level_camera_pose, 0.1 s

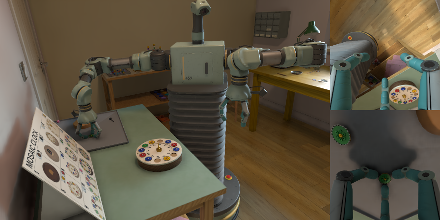R -412 564 1042, 0 100 0, 83 0 56, 35, tips 0 -25 133, 23 13 133, -22 13 133. L 267 421 861, 0 100 0, 24 0 -97, 80, tips 0 48 147, 42 -24 147, -41 -24 146. Base. Camera 1368, -2 39 92, 100 6 0
R397641511500600500583500556035t500500500i500500500m500500500 L567605465500600500524500403080t500500500i500500500m500500500 B500500500

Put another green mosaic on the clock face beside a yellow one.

R397641511501600500583499556025t500506500i496498500m504498500 Lm500501500
